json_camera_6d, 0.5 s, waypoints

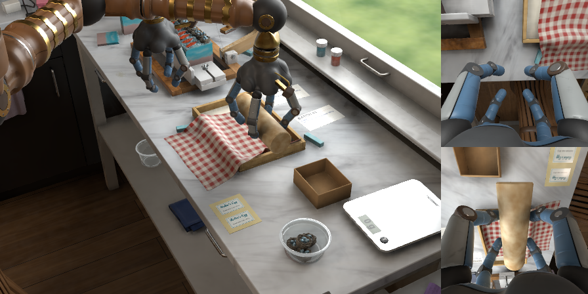R 101 -63 1454, -1 81 59, -94 -21 26, 81, tips 0 -51 178, 50 2 177, 2 50 178, -50 -1 178. L -167 -191 1633, 4 79 61, 94 18 -30, 65, tips 0 43 178, 43 0 179, 0 -42 179, -42 0 179. Base. Camera 965, -4 -79 -61
{"right": {"position": [0.101, -0.063, 1.454], "rotation": [-0.331, 0.551, -0.766, -0.944, -0.206, 0.259], "gripper": 0.081, "thumb": [0.000, -0.051, 0.178], "index": [0.050, 0.002, 0.177], "middle": [0.002, 0.050, 0.178], "ring": [-0.050, -0.001, 0.178]}, "left": {"position": [-0.167, -0.191, 1.633], "rotation": [0.345, -0.581, 0.737, 0.938, 0.179, -0.298], "gripper": 0.065, "thumb": [0.000, 0.043, 0.178], "index": [0.043, 0.000, 0.179], "middle": [0.000, -0.042, 0.179], "ring": [-0.042, 0.000, 0.179]}, "base": [0.000, 0.000, 0.000]}

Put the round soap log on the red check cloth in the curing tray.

{"right": {"position": [0.064, -0.088, 1.532], "rotation": [-0.312, 0.492, -0.812, -0.943, -0.263, 0.203], "gripper": 0.066, "thumb": [0.001, -0.038, 0.174], "index": [0.032, -0.011, 0.172], "middle": [-0.012, 0.034, 0.172], "ring": [-0.033, 0.012, 0.172]}, "left": {"position": [-0.167, -0.191, 1.633], "rotation": [0.345, -0.581, 0.737, 0.938, 0.179, -0.298], "gripper": 0.065, "thumb": [0.000, 0.042, 0.178], "index": [0.043, 0.000, 0.179], "middle": [0.000, -0.042, 0.179], "ring": [-0.043, 0.000, 0.179]}, "base": [0.000, 0.000, 0.000]}
